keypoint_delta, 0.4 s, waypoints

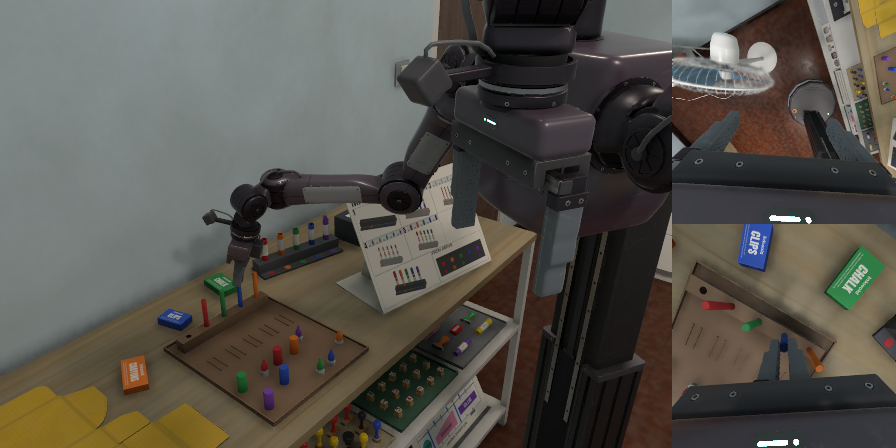R -243 735 1194, -20 98 2, 10 0 100, 10. L 135 231 428, 0 100 0, -34 0 94, 110. Base. Camera 1647, -1 44 90, 100 1 0

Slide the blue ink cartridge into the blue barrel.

R501485500500499509498499490 L500500500 B500500500
